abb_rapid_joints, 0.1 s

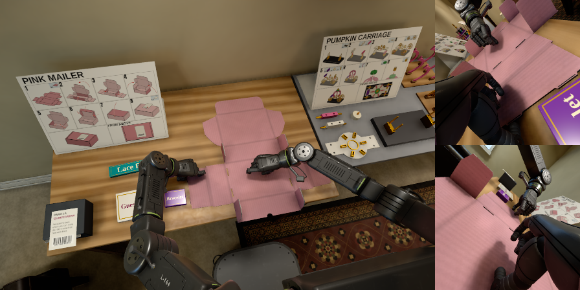R joints 26 18 -51 67 93 -48 -83, 448 26 11, 3 33 -94, 8 94 33, 30, tips 13 10 91, 13 69 91, 5 37 63, -8 34 56, -18 33 50. L joints 30 34 -39 55 93 -70 -99, 479 263 1, 0 -11 -99, -3 99 -11, 31, tips 13 -9 91, 13 -69 91, 6 -37 63, -9 -33 55, -18 -33 50. Torso joints 809. Base. Camera 176 286 925, 41 -14 -90, -20 -98 6
T_ROB_R: MoveAbsJ [25.8,18.2,-50.8,66.6,93.3,-47.6,-83.0], vmax, fine, tool0;
T_ROB_R: g_MoveTo 30.2;
T_ROB_R: Set_thumb [13.1,10.0,90.9];
T_ROB_R: Set_index [12.8,69.0,91.1];
T_ROB_R: Set_middle [5.3,36.6,62.5];
T_ROB_R: Set_ring [-8.4,33.6,55.7];
T_ROB_R: Set_little [-18.0,32.6,50.4];
T_ROB_L: MoveAbsJ [30.0,34.3,-39.4,54.6,92.9,-69.8,-98.7], vmax, fine, tool0;
T_ROB_L: g_MoveTo 31.2;
T_ROB_L: Set_thumb [12.8,-9.4,90.8];
T_ROB_L: Set_index [12.8,-69.5,91.2];
T_ROB_L: Set_middle [5.5,-37.0,62.5];
T_ROB_L: Set_ring [-8.6,-33.4,55.4];
T_ROB_L: Set_little [-18.2,-33.2,50.0];
Set_torso [809.1];
Set_base [0.0,0.0,0.0];

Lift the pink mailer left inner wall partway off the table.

T_ROB_R: MoveAbsJ [25.4,17.3,-50.0,64.4,94.9,-48.1,-85.8], vmax, fine, tool0;
T_ROB_R: g_MoveTo 33.3;
T_ROB_R: Set_thumb [12.2,6.3,90.9];
T_ROB_R: Set_index [13.3,69.3,91.3];
T_ROB_R: Set_middle [5.3,36.6,62.6];
T_ROB_R: Set_ring [-8.4,33.7,55.8];
T_ROB_R: Set_little [-17.6,33.3,50.2];
T_ROB_L: MoveAbsJ [30.2,33.4,-39.8,54.5,92.1,-69.1,-98.0], vmax, fine, tool0;
T_ROB_L: g_MoveTo 31.0;
T_ROB_L: Set_thumb [12.2,-8.9,90.6];
T_ROB_L: Set_index [12.8,-69.7,91.0];
T_ROB_L: Set_ring [-8.6,-33.5,56.0];
T_ROB_L: Set_little [-18.1,-33.2,49.9];
Set_base [0.2,-0.1,0.0];
